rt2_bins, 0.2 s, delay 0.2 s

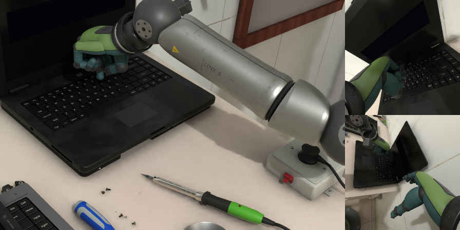R 391 0 220, 0 0 -100, 93 36 0, 96, tips 15 -12 123, 21 106 124, 4 106 125, -13 107 122, -28 104 102. L 536 217 73, 15 -12 -98, -91 36 -19, 0, tips 21 -44 80, 17 -49 125, 6 -43 75, -10 -40 66, -22 -39 60. Camera 240 998 595, 15 -80 -59, -96 -25 9

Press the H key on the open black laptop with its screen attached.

0 128 128 128 128 128 128 0 128 128 128 128 128 128 128 128 128 128 128 128 128 128 128 116 133 141 128 128 128 255 128 128 128 128 128 128 128 128 128 128 128 128 128 128 128
